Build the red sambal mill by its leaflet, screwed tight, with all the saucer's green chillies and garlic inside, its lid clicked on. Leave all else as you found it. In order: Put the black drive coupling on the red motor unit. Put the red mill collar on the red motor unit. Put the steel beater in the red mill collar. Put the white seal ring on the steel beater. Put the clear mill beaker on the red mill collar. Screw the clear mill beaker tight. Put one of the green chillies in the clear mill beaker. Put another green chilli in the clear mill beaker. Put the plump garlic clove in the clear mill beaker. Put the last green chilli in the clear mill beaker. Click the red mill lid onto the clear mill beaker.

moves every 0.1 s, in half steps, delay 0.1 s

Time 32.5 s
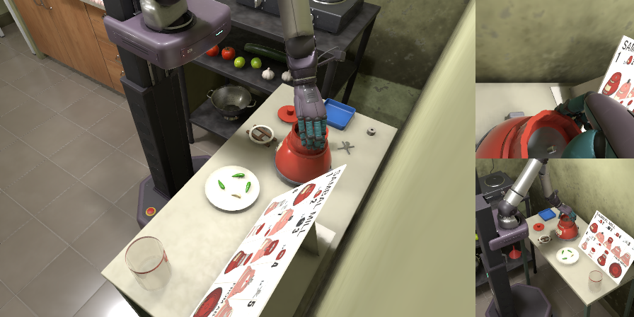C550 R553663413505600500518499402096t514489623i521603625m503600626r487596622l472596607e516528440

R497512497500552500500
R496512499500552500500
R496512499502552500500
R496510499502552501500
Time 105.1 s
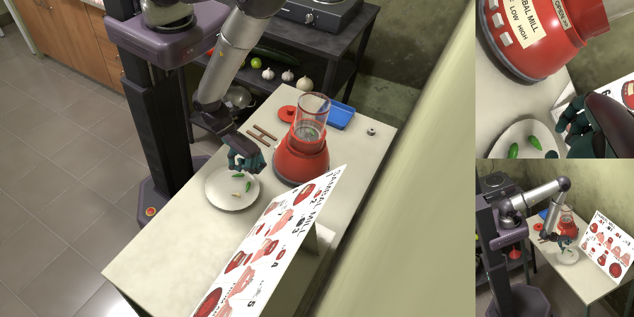C550 R508689396496590457595490470013t517527606i517567608m507544574r490540566l479539560e512564405

R510562475t500501500i500499500m499500500r500501500l500501500
R504556476t500502499i500498499m500500499r500500499l500500499
R500542482498500499500t500499500i500501500m500500501r500500501l500500501
R499528486
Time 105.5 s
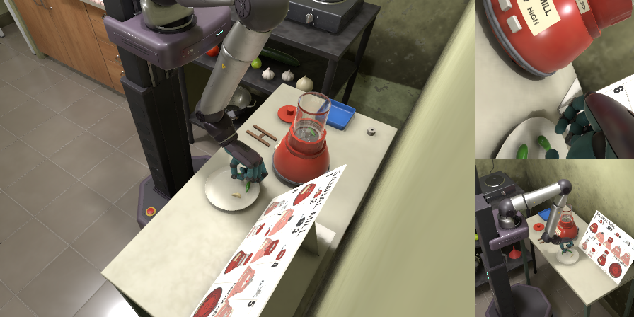C550 R509697393496590457595490470011t517529606i517565607m506544573r490540566l479539559e512571403

R498516492t500499501i500501501
R499508496500500500500
hold
hold
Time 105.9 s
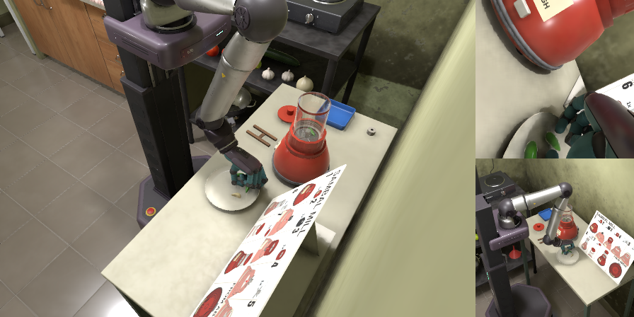C550 R509700391497590456595489471012t517528607i518566608m507544574r490540567l479539560e512574402

hold
R498502500t500505500i500495500
R498504500
hold
R496504501502500501500i500495500
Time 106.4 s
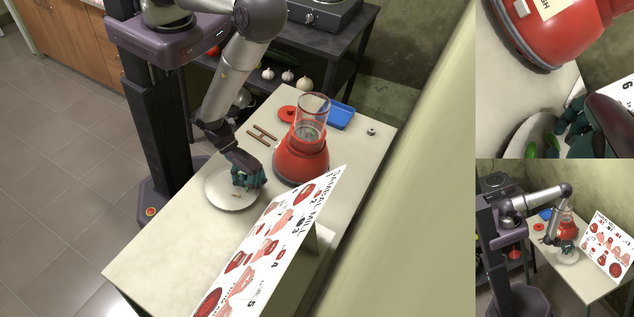C550 R509700391497590456595489471006t517532607i518563608m507544574r490540567l479539560e512574402

hold
Rt501501500i501495500
Rt501502500i501495500
Rt500502500i500495500
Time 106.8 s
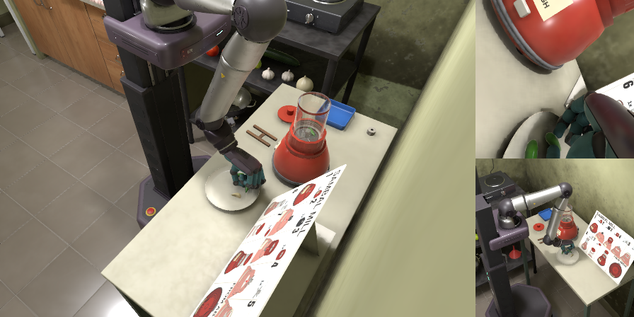C550 R509700391497590457595489471002t517534606i518558608m507544574r490540567l479539560e512574402

R500498500t500498500i500499500
R500472500500496502500t500500499i500498498m500500499r500500498l500500499
R500438502500492502500t501502499i501498498m500500497r500500497l501500497
R503400503500482502500
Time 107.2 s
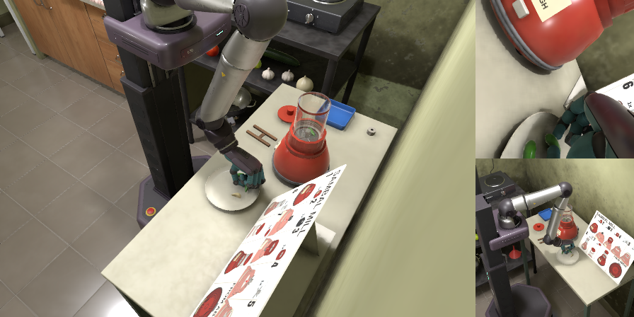C550 R509699391497590457595490471002t517533606i519556607m507544574r490540566l479539560e512573402

R510376508503472503500t501503499m500500497r500500497l501500497
R517364510503464503500i500498500m500500497r500500497l500500497
R524360515505460505500m500500497
R531360519503456505500i500497499m500500497r500501498l500501498
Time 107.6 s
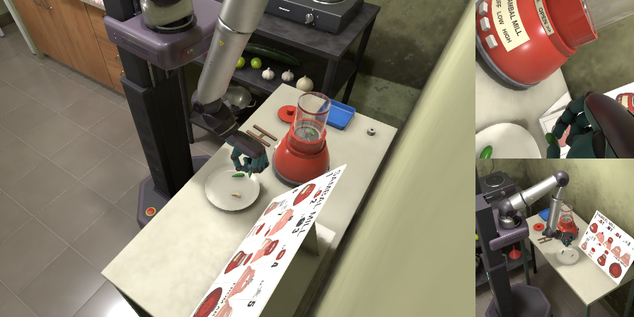C550 R511680392501591458599492485000t518535606i519556608m507544570r490540562l479539556e510555407

R538362521503454505500t500503499i500496498m500500497r499501498
R546366526501452506500t500504499l500501499
R552370528501452506500i501496498m500500498r500501498l500501499
R560374533501450504500m500500498r500501498l500501498
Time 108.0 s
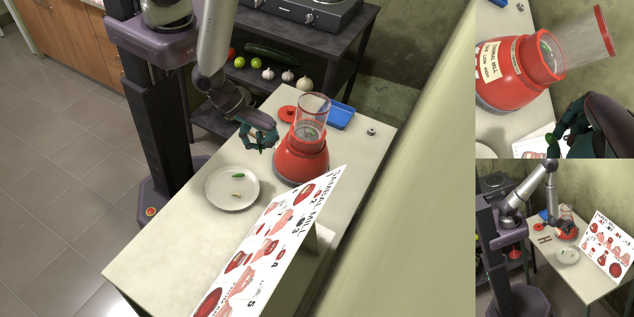C550 R518659395509592461599495510000t518535606i519556608m507544567r490541560l479540554e502529420

R564378536499450504500
R573384537499450504500
R580390540497452505500
R589398544497454503500
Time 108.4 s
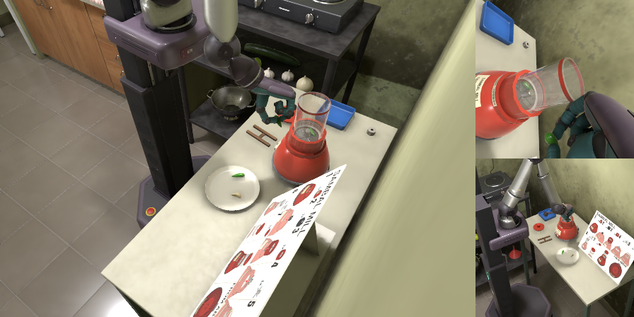C550 R529641401517592464593497536000t518535606i519556608m507544565r490542558l478541552e490512436

R594412549494456501500t500502499i500497499
R599446552494458501500m500500501r500500501l500500501
R597486552494462501500m500500502l500499502
R576536539496470501500r500500502
